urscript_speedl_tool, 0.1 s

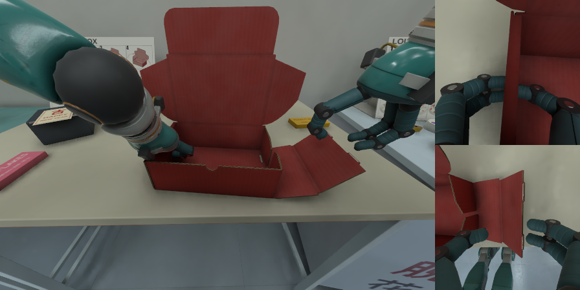R 218 144 223, -16 97 20, 98 18 -6, 52, tips 0 -35 132, 12 34 133, -12 33 133. L -119 232 288, -2 83 56, 100 5 -5, 6, tips 0 15 128, 12 -7 130, -12 -7 131. Base. Head 0 35. Camera 244, 0 57 82, 100 0 0

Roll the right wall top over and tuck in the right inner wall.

speedl(in_tool([-0.015, 0.190, 0.006, 0.88, -0.17, 0.01]), a=5) # right
rq_move(150) # right
set_thumb([0.000, 0.000, 0.000]) # right
set_index([0.000, 0.000, 0.000]) # right
set_middle([0.000, 0.000, 0.000]) # right
speedl(in_tool([0.000, 0.000, 0.000, 0.00, 0.00, 0.00]), a=5) # left
rq_move(255) # left
set_thumb([0.000, 0.000, 0.000]) # left
set_index([0.000, 0.000, 0.000]) # left
set_middle([0.000, 0.000, 0.000]) # left
set_base([0.000, 0.000, 0.00])
set_head([0.00, 0.00])
